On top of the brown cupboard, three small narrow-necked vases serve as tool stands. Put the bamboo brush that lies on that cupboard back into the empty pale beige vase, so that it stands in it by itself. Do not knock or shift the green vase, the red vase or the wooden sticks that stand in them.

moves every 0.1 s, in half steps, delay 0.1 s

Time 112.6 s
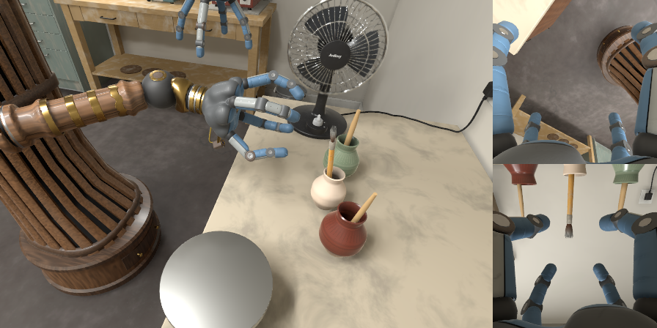C542 R519579371596510475524429566105t500437679i562500679m500562679r438500679e356571346 L474569468500600500475500403196t500610679i610500679m500390679r390500679e436538556

hold
hold
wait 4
R497500500
hold
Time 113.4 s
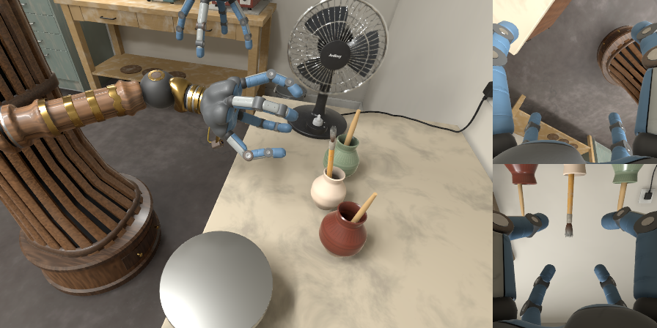C542 R519579371596510475524429566108t500436679i564500679m500564679r436500679e355571346 L474569468500600500475500403196t500610679i610500679m500390679r390500679e436538556

hold
hold
hold
hold
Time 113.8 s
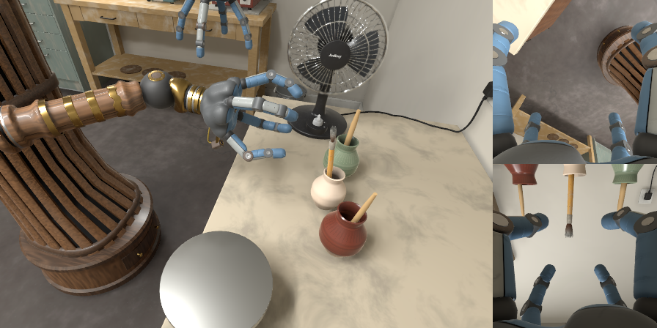C542 R519579371596510475524429566108t500436679i564500679m500564679r436500679e355571346 L474569468500600500475500403196t500610679i610500679m500390679r390500679e436538556

hold
hold
hold
hold
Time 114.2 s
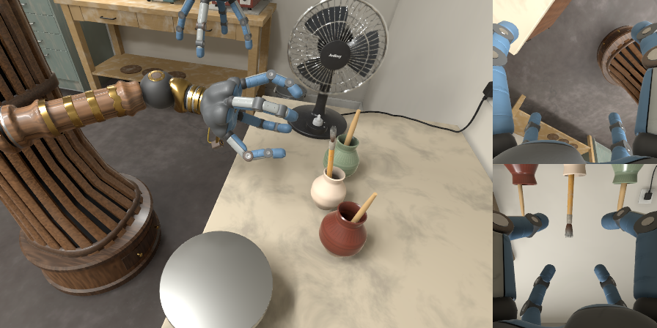C542 R519579371596510475524429566108t500436679i564500679m500564679r436500679e355571346 L474569468500600500475500403196t500610679i610500679m500390679r390500679e436538556

done
